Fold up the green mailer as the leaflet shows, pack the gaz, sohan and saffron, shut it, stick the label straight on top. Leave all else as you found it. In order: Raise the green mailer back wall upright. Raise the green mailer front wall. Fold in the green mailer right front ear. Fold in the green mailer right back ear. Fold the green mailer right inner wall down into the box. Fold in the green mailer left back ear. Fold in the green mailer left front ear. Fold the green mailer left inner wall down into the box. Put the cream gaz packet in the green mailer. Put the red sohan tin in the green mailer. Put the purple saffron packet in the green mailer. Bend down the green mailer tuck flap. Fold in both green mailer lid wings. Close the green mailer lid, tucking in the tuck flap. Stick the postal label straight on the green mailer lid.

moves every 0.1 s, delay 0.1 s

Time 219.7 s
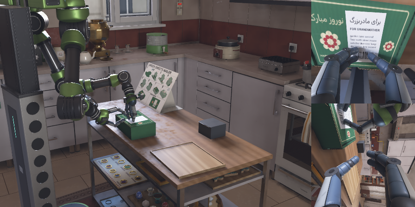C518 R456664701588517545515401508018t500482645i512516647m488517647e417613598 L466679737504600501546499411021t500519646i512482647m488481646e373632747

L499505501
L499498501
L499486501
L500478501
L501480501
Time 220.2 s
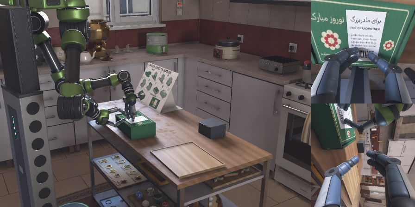C518 R456664701588517545515401508018t500482645i512516647m488517647e417613598 L465676737503600501546500411021t500520646i512482647m488481647e373632747

L501489501
hold
hold
hold
hold
hold
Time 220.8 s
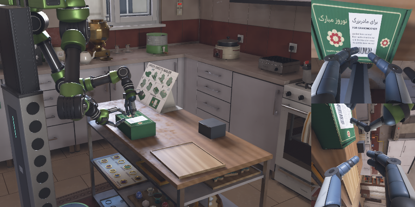C518 R456664701588517545515401508018t500482645i512516647m488517647e417613598 L465673737503600501546500411021t500520646i512482647m488481647e373632747

hold
hold
R504501502
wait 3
Rt500498500i500502500m500502500 L490489516501495498500t500501500i500499500m500499500
Rt500490500i500510500m500510500 L479476531501490496500t500509500i500490500m500491500
Rt500482500i500518500m500518500 L470464543502486494500t500518500i500482500m500482500
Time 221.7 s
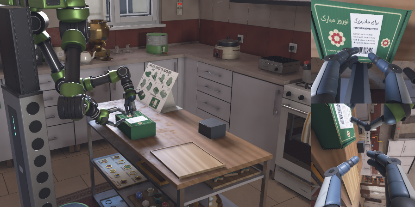C518 R456664701588517545515401508023t500479645i512519647m488519647e418613597 L463670740505600502549500413025t500522646i512480647m488480647e371633748

R504502503t500481500i500519500m500519500 L465460548501484494500t500517500i500482500m500482500
L465459549502484494500
Rt500494500 L466461547502484495500
L476472535
L486485521501493498500
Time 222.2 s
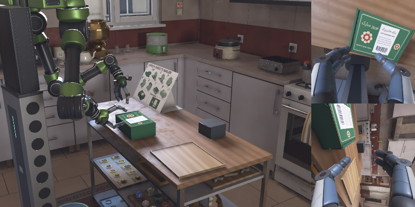C518 R456664701588517545515401508059t500461645i512537647m488537647e417613598 L450655757512599506566496425059t500539646i512462647m488462647e359635749

L495495509
hold
hold
hold
hold
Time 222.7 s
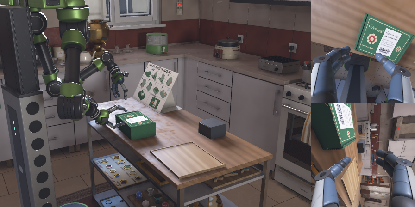C518 R456664701588517545515401508060t500461645i512537647m488538647e417613598 L449653759513599507567496426059t500539646i512462647m488462647e358636749

hold
hold
L501502502
hold
hold
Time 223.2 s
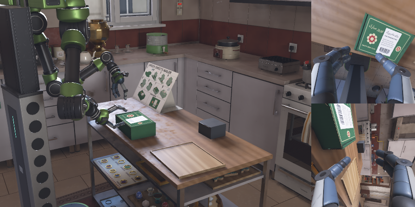C518 R456664701588517545515401508060t500461645i512537647m488538647e417613598 L449653759513599507567496426059t500539646i512462647m488462647e358636749

done
